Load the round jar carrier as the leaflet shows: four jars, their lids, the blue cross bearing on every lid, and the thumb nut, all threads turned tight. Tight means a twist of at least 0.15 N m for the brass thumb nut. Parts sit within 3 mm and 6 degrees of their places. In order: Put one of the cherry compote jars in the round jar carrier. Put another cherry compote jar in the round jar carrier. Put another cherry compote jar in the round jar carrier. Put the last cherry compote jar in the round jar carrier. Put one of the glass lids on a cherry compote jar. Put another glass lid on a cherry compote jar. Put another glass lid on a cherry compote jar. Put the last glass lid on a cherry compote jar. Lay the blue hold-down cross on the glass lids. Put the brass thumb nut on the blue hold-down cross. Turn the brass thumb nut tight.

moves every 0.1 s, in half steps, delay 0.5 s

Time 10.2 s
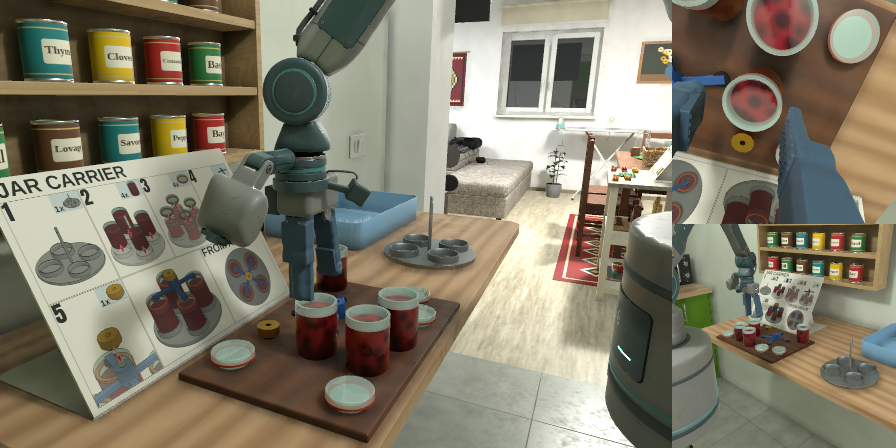C514 R488564403500600500456500410065e552429398

R503524501
R504514503
R504504505
hold
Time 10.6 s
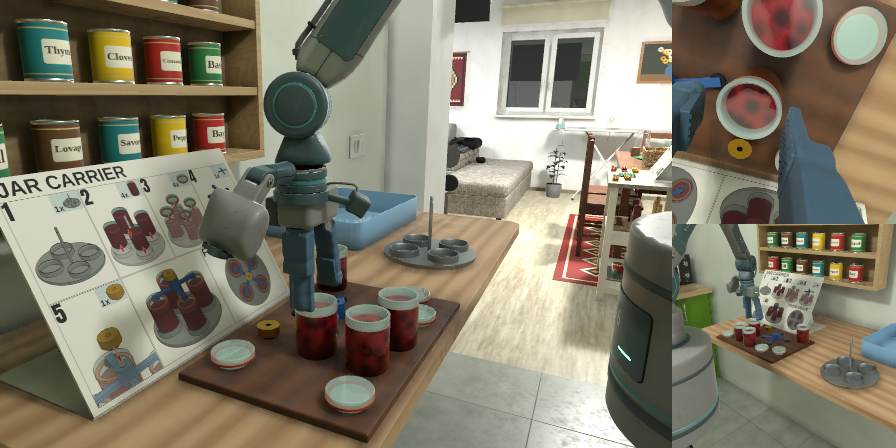C514 R488569403500600500456500410065e550432399

R504496503
R503496501501500502479
hold
R503496501500500500500
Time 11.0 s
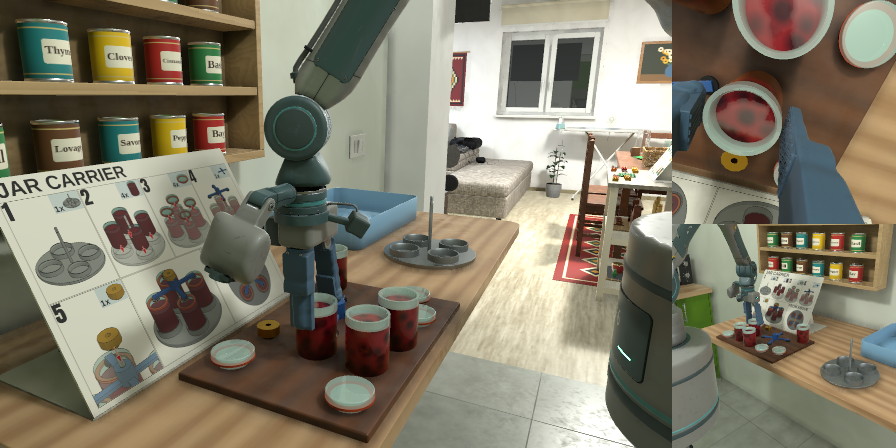C514 R488575403501600500457500410065e547435399

R503498501
hold
hold
R503472501
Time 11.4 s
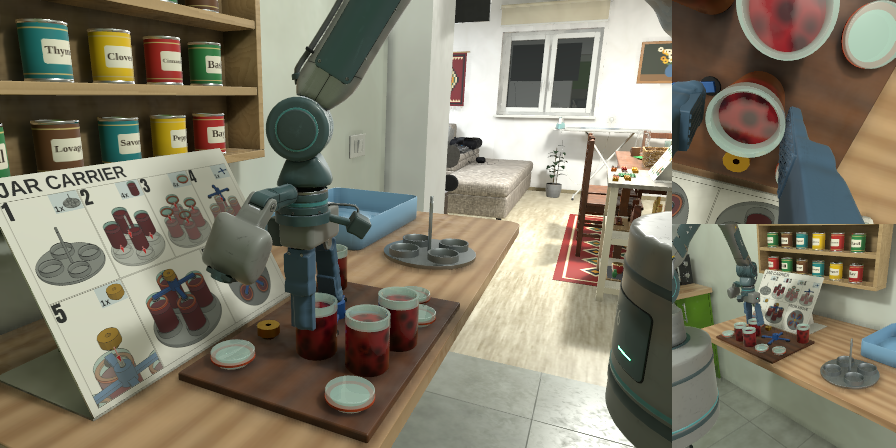C514 R488574404500600500457500410065e547435399

R504444503
R507416514
R515404531
R523416558
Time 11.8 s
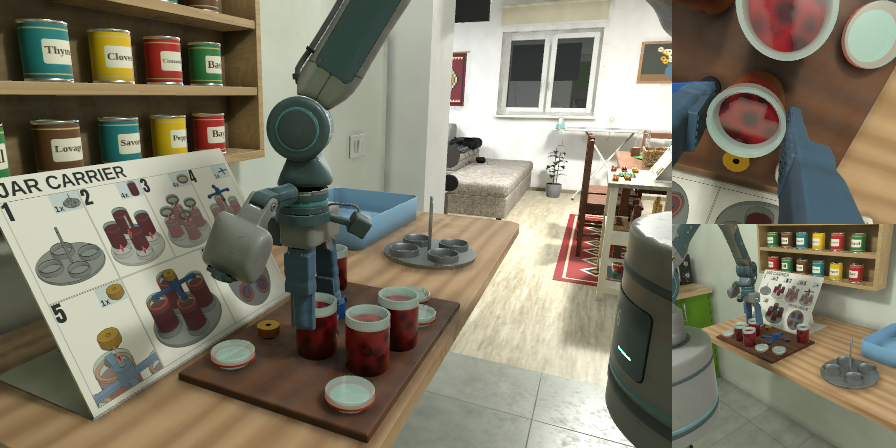C514 R488574404500600500457500410059e547435399

R530440581
R533468597
R536486603
R539494604
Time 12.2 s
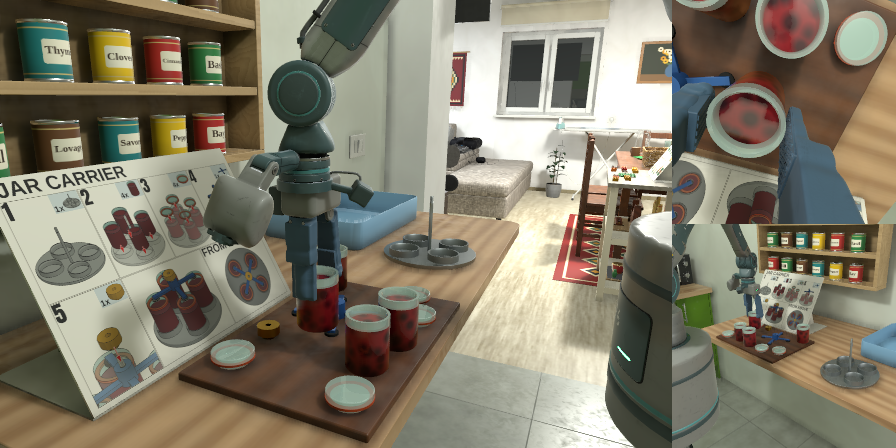C514 R489562406500600500457500410059e553429399

R539494603
R539494604
R539494604
R539494604
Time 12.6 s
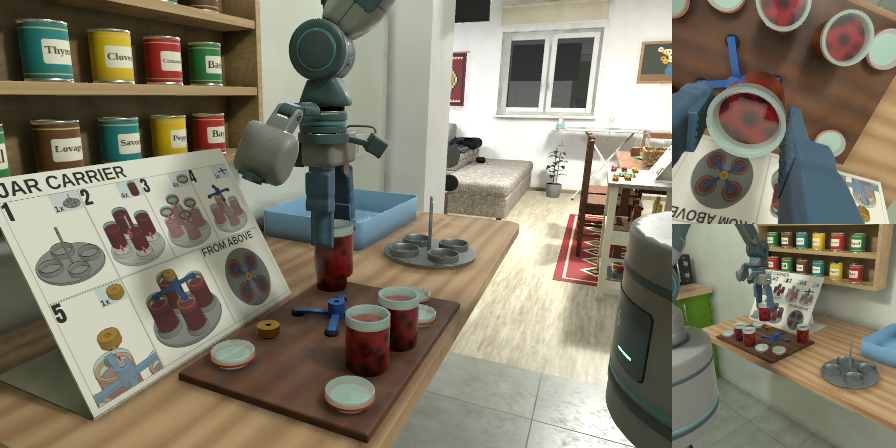C514 R495551424500600499457499410059e562421407

R538496602
R538496602
R538494602
R538494602
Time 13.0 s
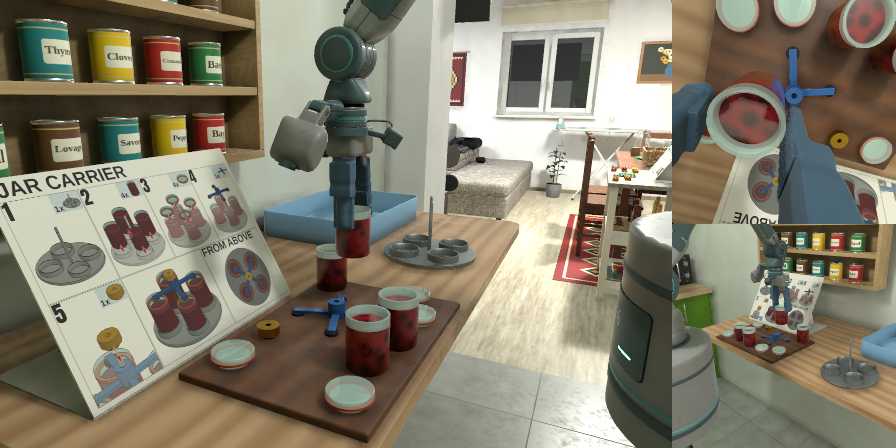C514 R503551446500600499457499410059e566420418

R535494601
R537494600
R537494600
R537494600
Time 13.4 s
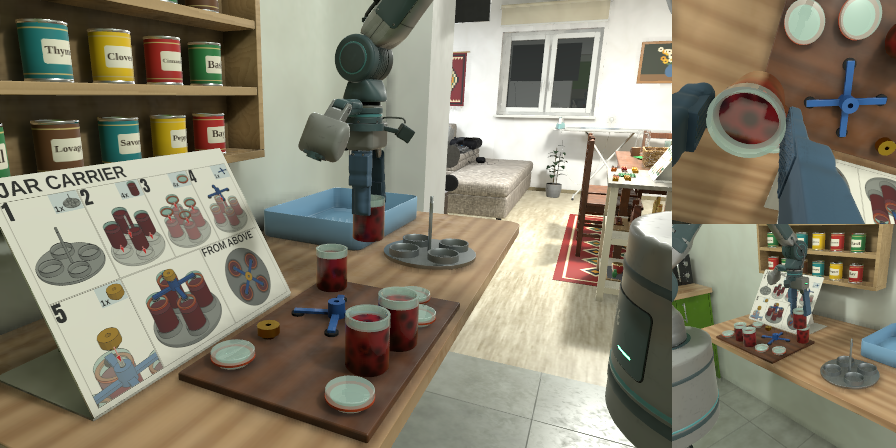C514 R511551469500600499457499410059e570422429

R535492601
R537494600
R540494598
R547494593
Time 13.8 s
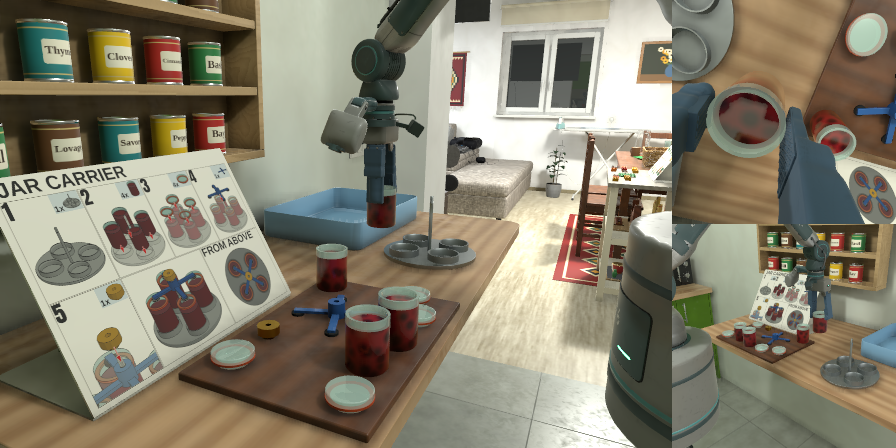C514 R519550491500600499457499410059e574425440

R556496589
R565504580
R565516566
R547544542
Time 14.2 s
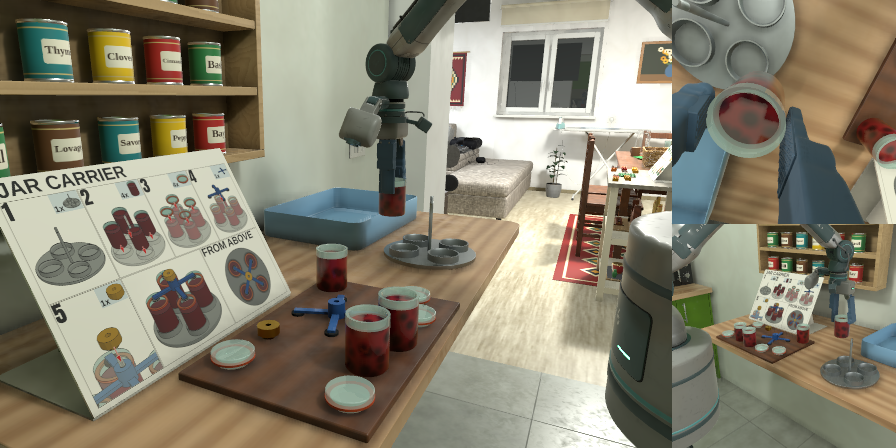C514 R527550514500600500457500410059e577431451

R523566520
R506568504500500500500
R503554496
R503528496
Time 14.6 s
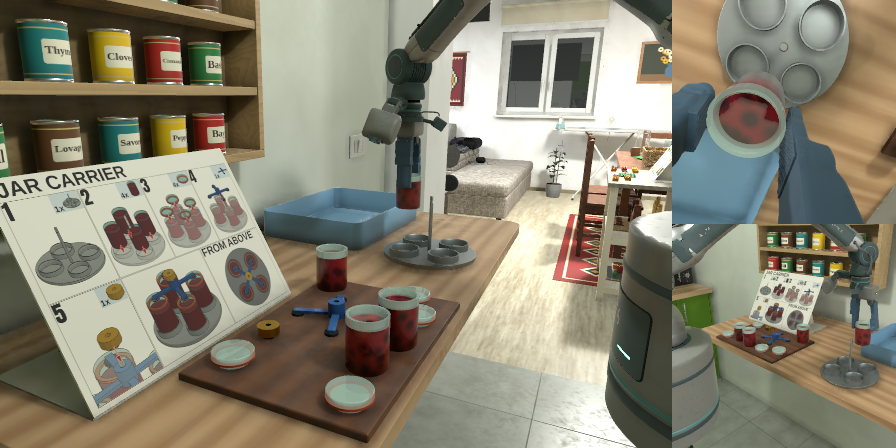C514 R539551533500600500457500410059e583438462

hold
hold
hold
R501496497502500499500
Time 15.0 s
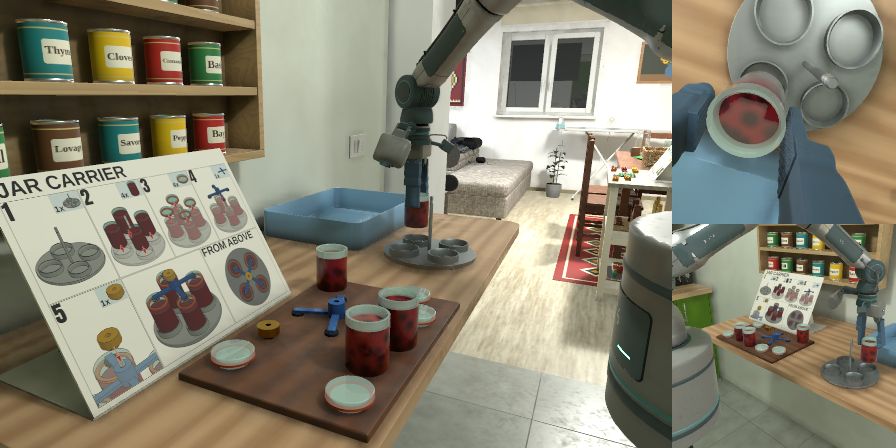C514 R544565538500600499457499410059e584446469

R503502496
R505514496
R505522497
R504522498
R501516497
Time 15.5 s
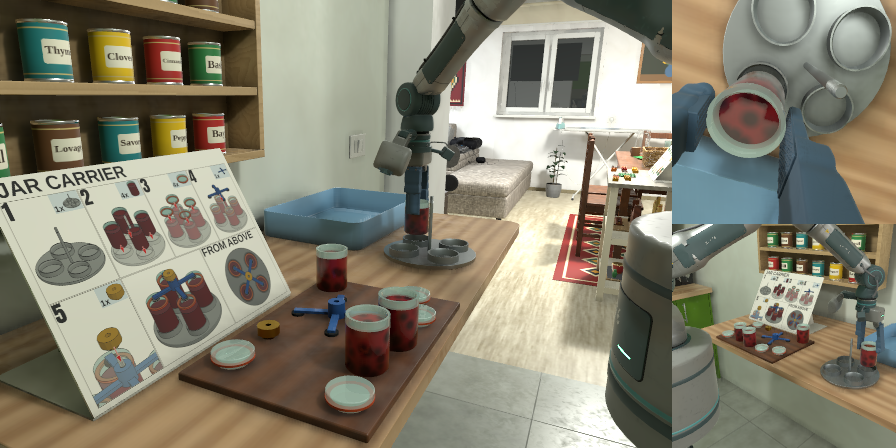C514 R544567537500600499457499410059e583448470

R503514496
R503508496
hold
hold
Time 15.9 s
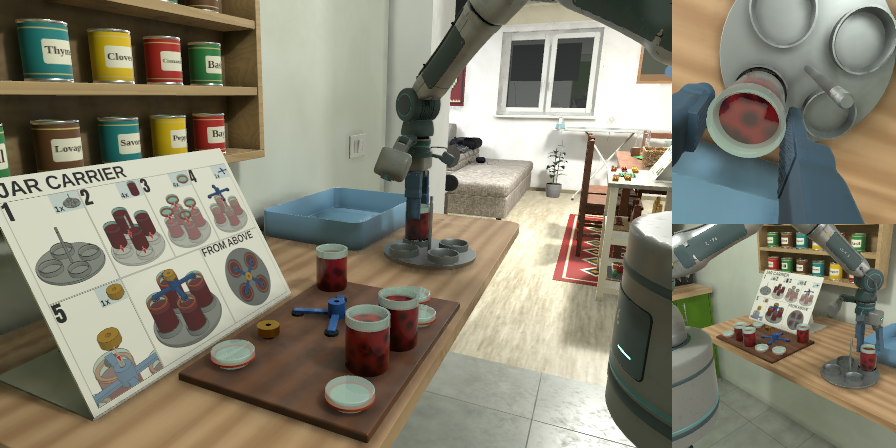C514 R544571537500600500457500410059e583449471

R501496497
hold
hold
hold
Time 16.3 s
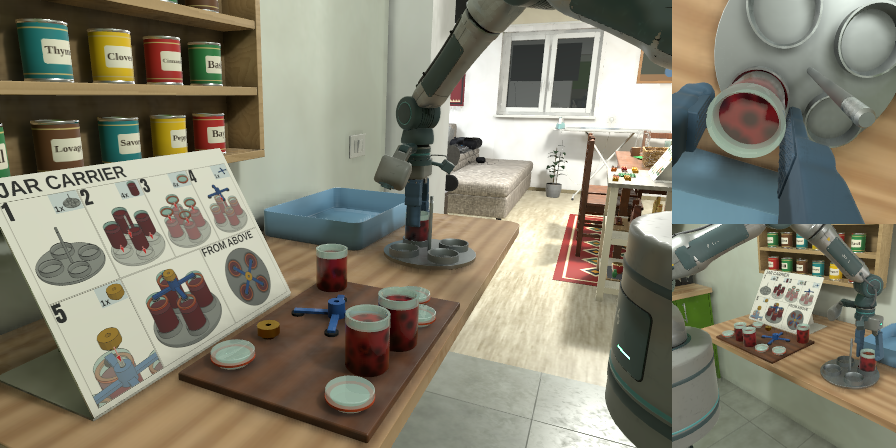C514 R545574537500600500457500410059e582452472

hold
hold
hold
hold
R501496497500500500510
R501496497500500500507
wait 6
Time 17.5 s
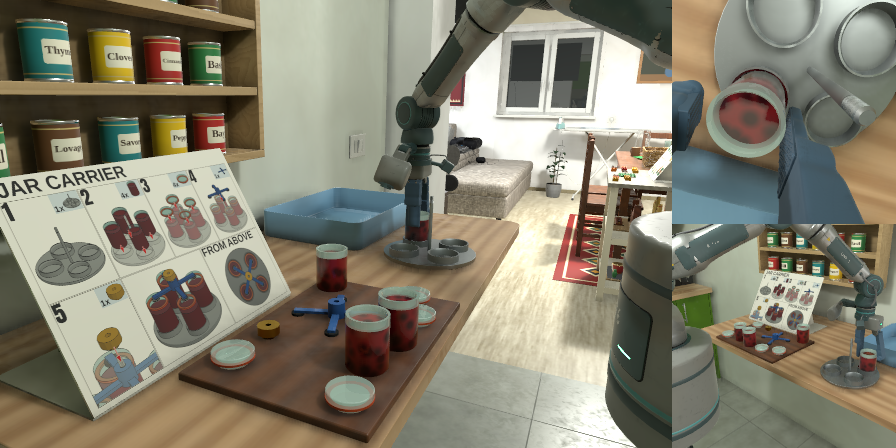C514 R544574537500600500457500410066e582452472

hold
hold
R502496495
hold
R502496495
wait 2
R500494496
R499488494
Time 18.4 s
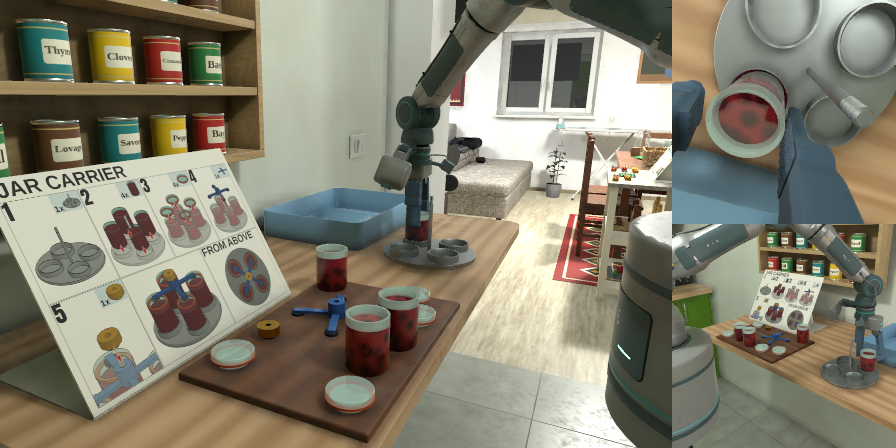C514 R544574537500600500457500410066e582452472

R498468492
R497450488
R483436470
R466438448
R450456429
R445482418
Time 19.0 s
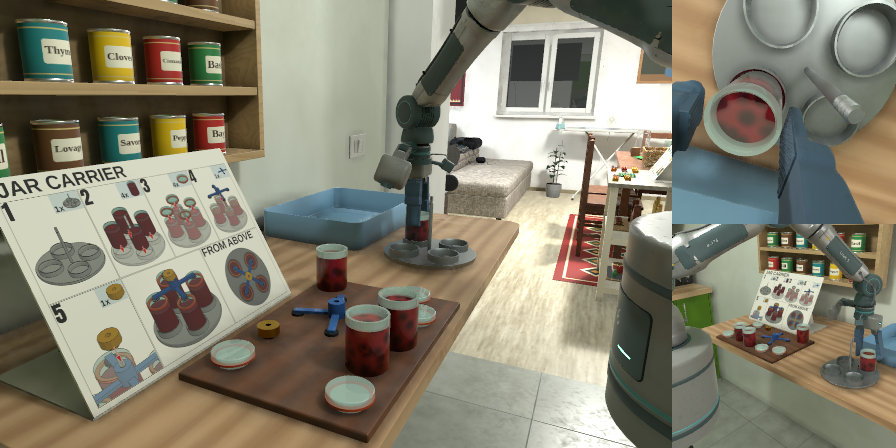C514 R544573537500600500457500410066e582451471

R444496416
R444498416
R443496414
R442498412
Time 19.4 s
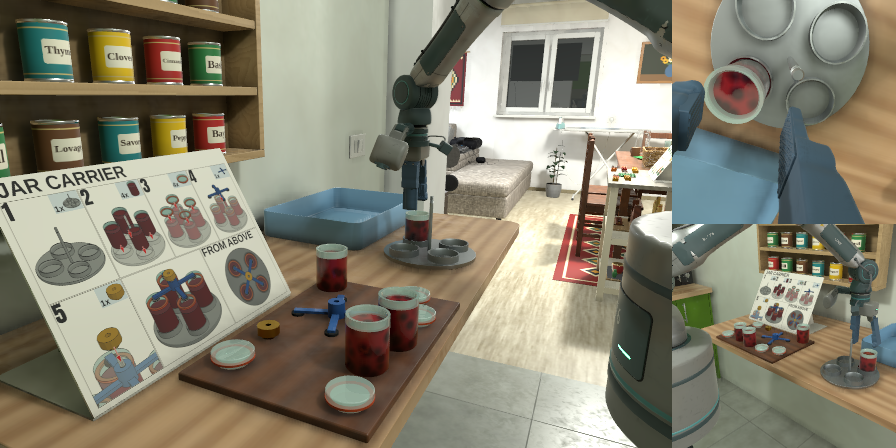C514 R540562531500600500457500410066e582442465

R441498413
R441498415
R442498415
R443498414
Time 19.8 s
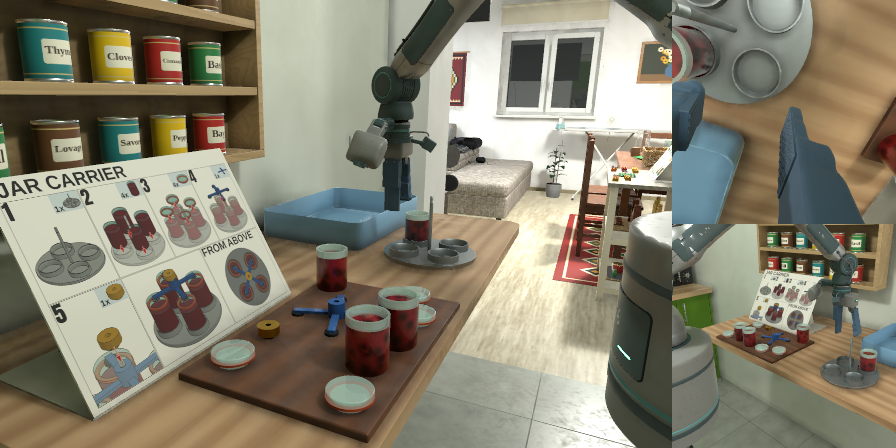C514 R528560513500600500457500410066e576436455

R443498414
R443498414
R441498415500500500500
R446500419
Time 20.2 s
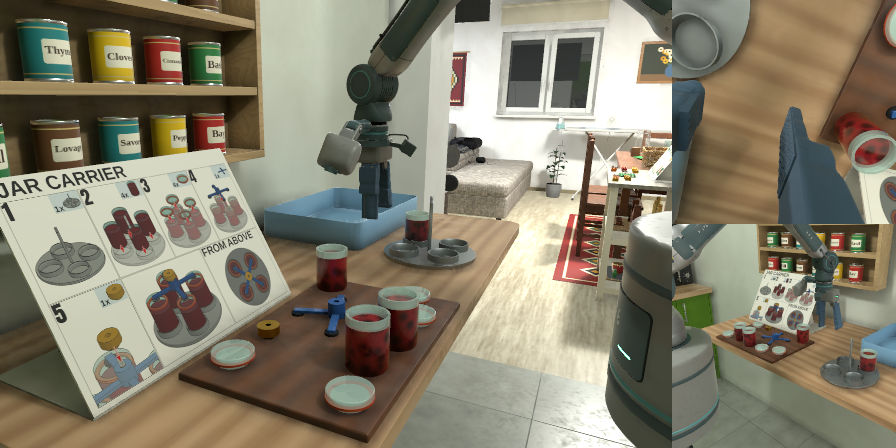C514 R515560495500600500457500410066e569434446

R462512443
R481522469
R495518489
R501504497
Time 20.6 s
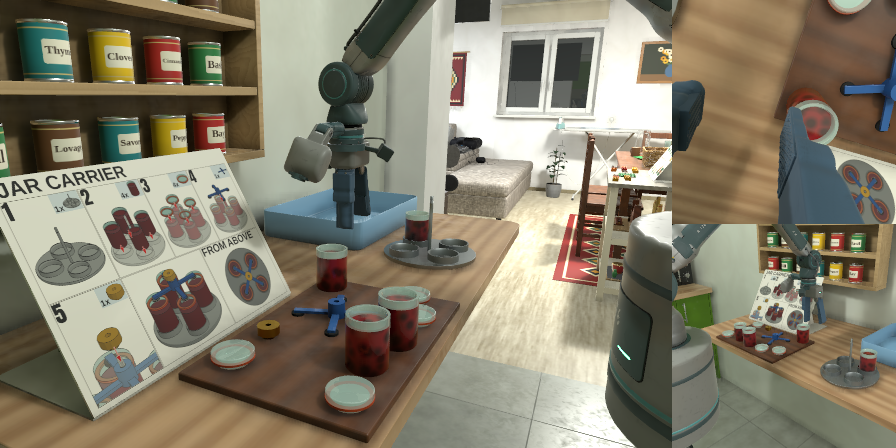C514 R502560477500600500457500410066e562433437

hold
hold
hold
hold
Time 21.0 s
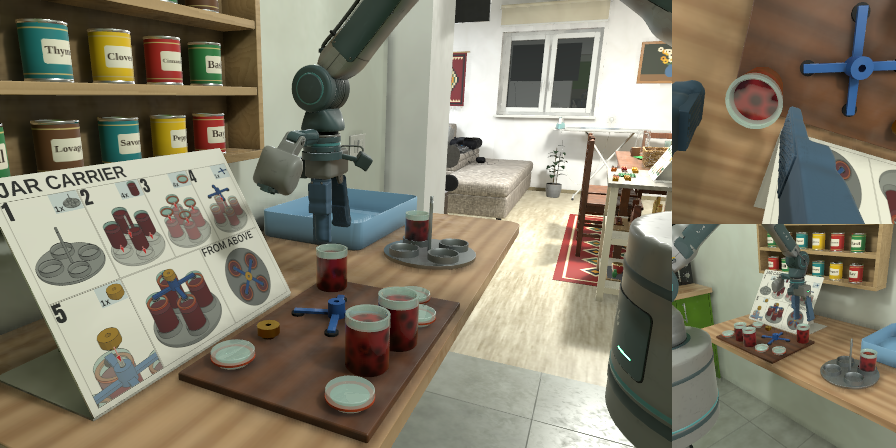C514 R493563464501600500456501410066e556436431

R502498499
hold
R502498499
hold
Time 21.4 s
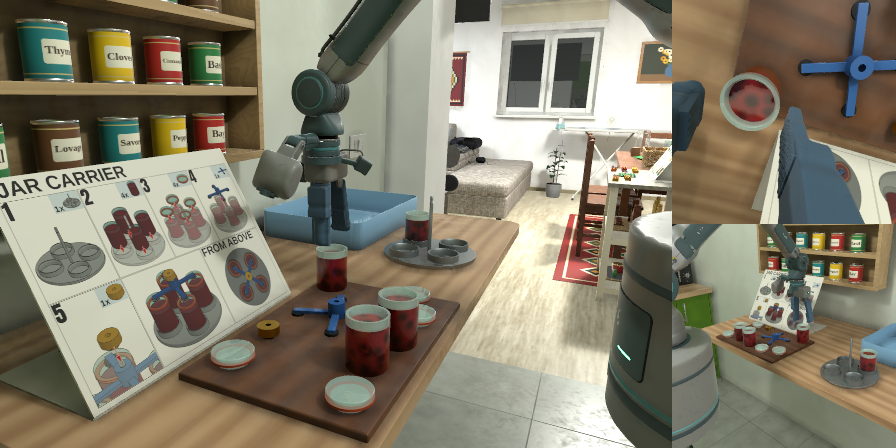C514 R493564464500600500457500410066e556436431

hold
R504518500
R505538502
R503548501
R502540499
R504524500
R505506502
hold
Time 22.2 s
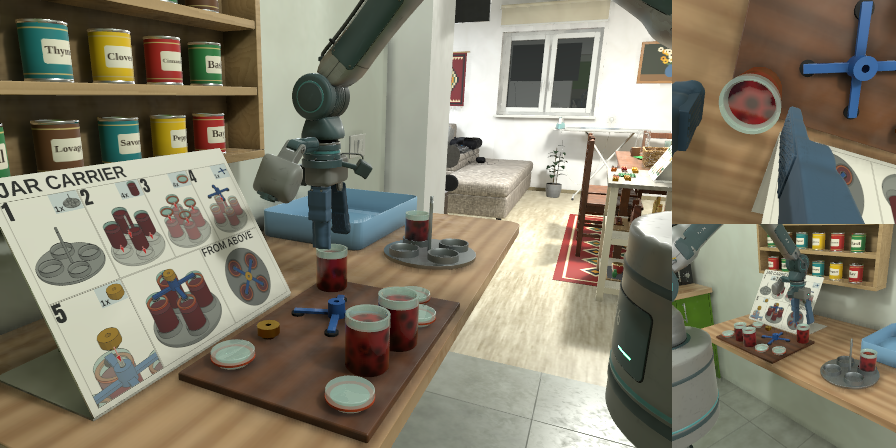C514 R493567464500600500457500410066e555437431

hold
R502496499501500502479
hold
R502496499500500500500
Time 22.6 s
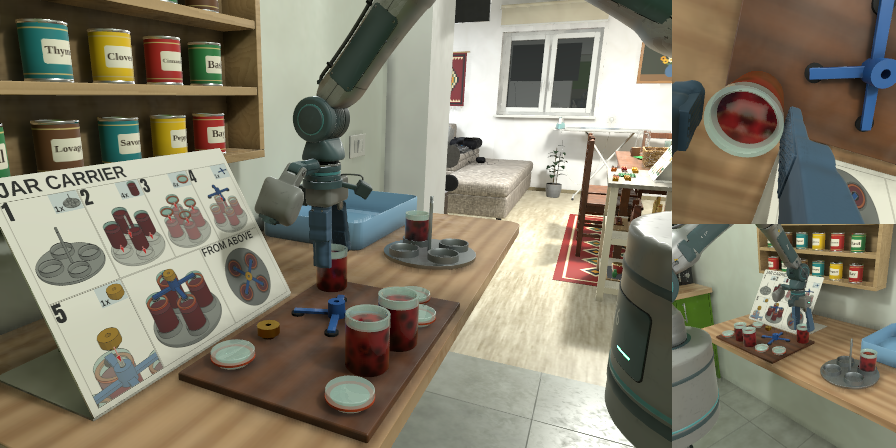C514 R493575465500600500457500410066e552442433

hold
hold
hold
R508474503
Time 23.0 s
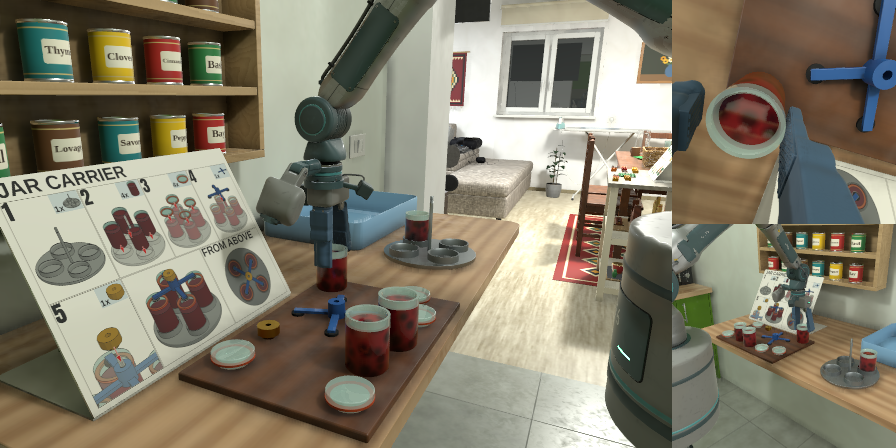C514 R494575465500600500457500410060e553442433

R520454508
R550454525
R580468541
R594482553
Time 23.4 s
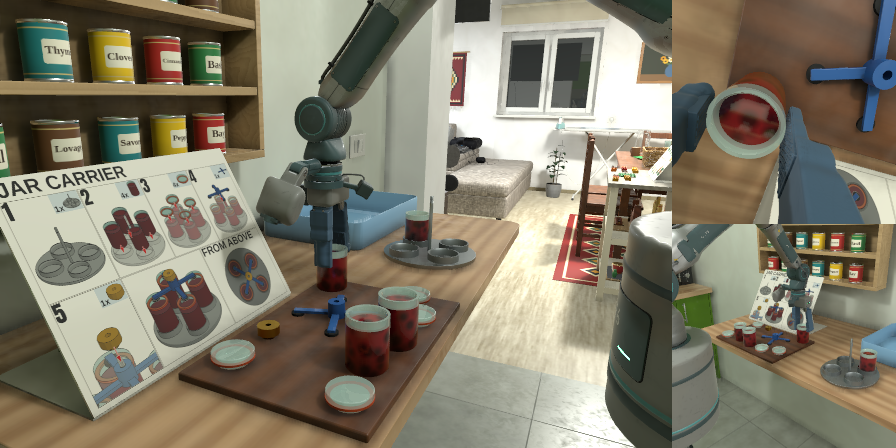C514 R494575465500600500457500410059e553442433

R595490554
R597494553
R596492551
R596492551
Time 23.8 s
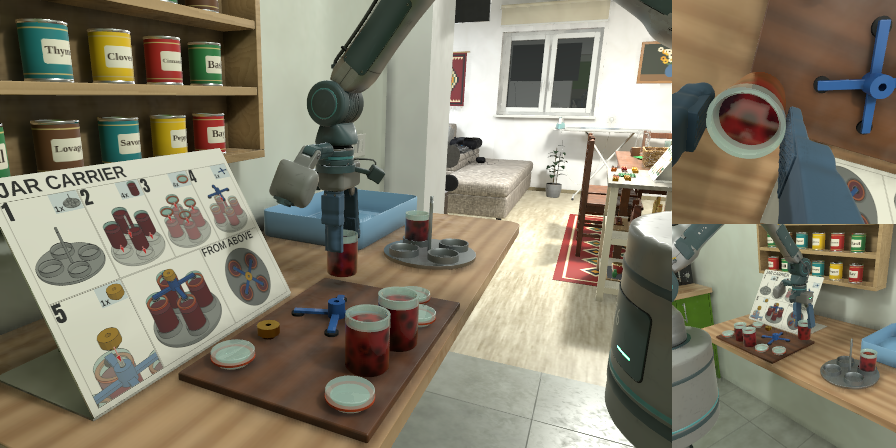C514 R501568469500600500457500410059e557436434

R596492551
R596492552
R594492552
R593494555
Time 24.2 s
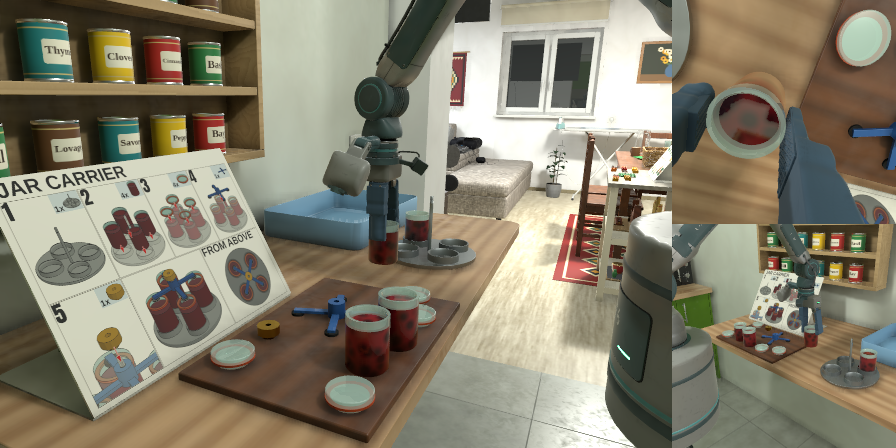C514 R521566481499600500457499410059e568430441

R590492559
R579492571
R561492584
R540494596
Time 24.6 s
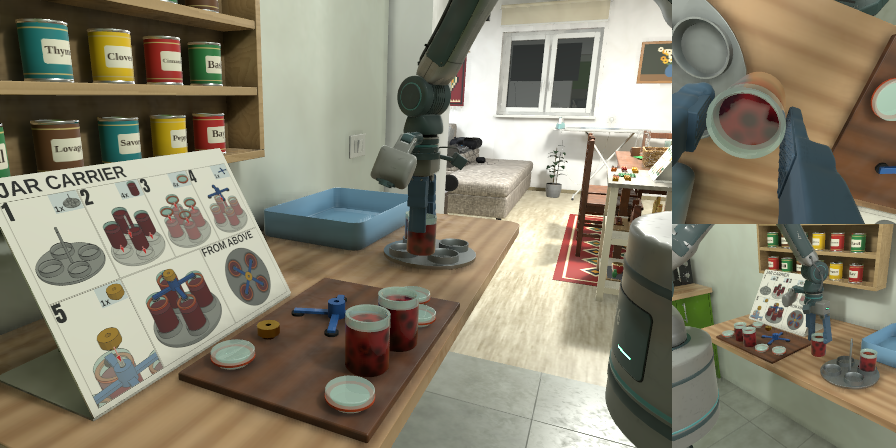C514 R542565493499600500457499410059e579426447

R523496598
R513506574
R507514541
R502510514
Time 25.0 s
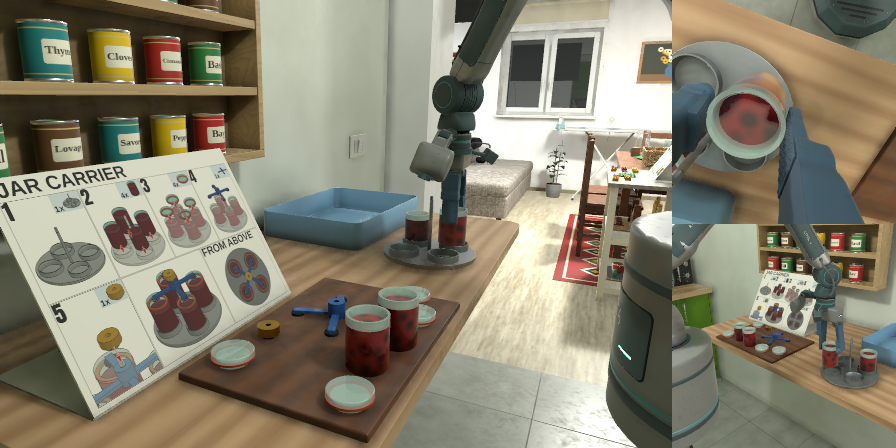C514 R560565508499600500457499410059e590426455

R501500502
hold
hold
R500508500
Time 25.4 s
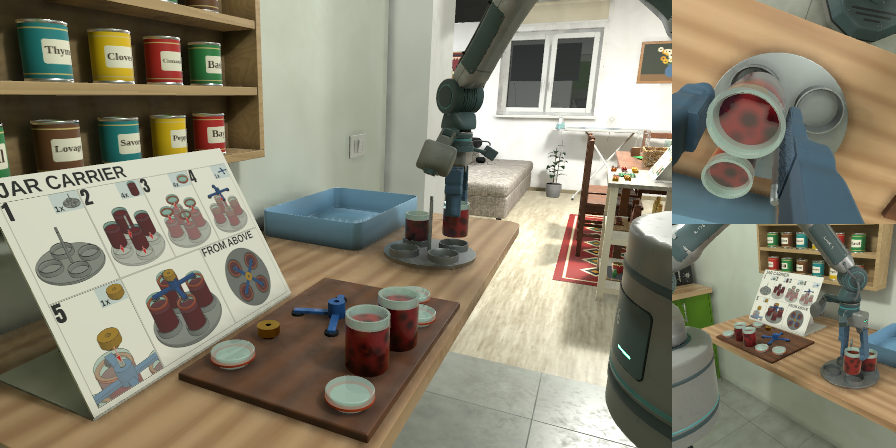C514 R565566526500600499457499410059e594433464

R498520501
R500524500
R501520497
R501514497
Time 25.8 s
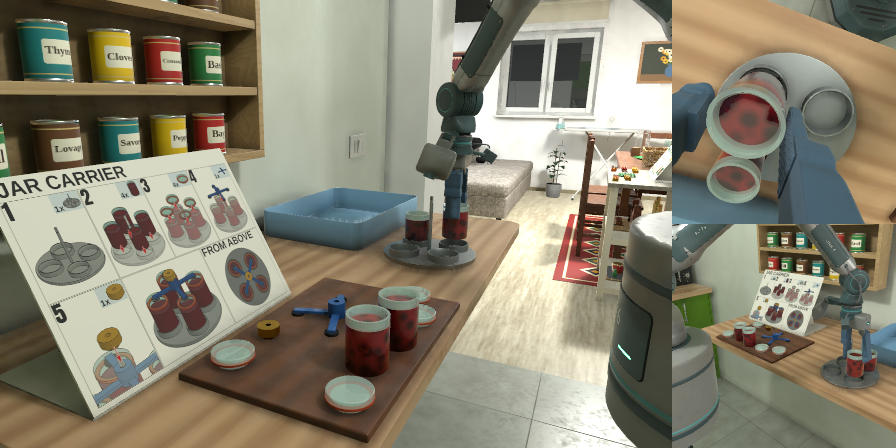C514 R565567527500600500457500410059e593435466

R501512497
hold
hold
hold
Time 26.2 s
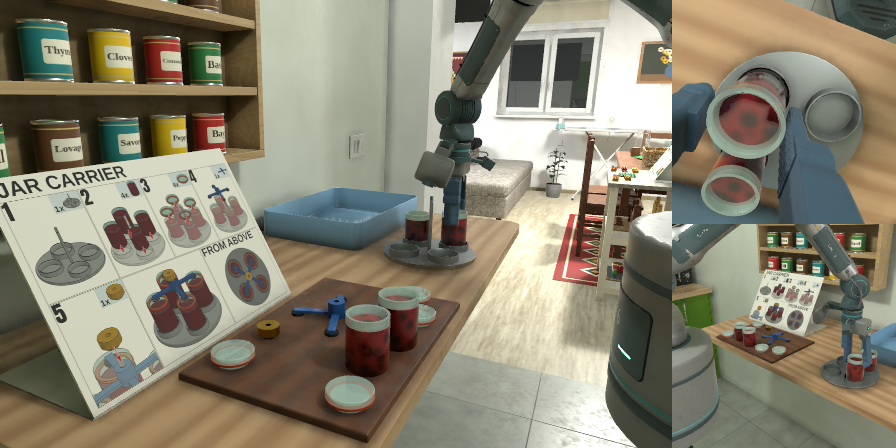C514 R565572528500600500457500410059e592438468

R502498499501500502510
R499498498501500502507
hold
hold
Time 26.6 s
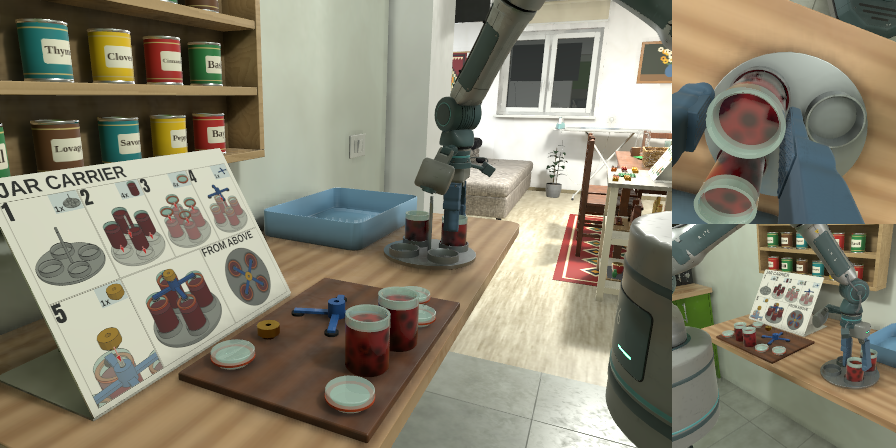C514 R565575528500600500456500410059e592440469

R504498498500500500500
R504498498
hold
hold
R501494497
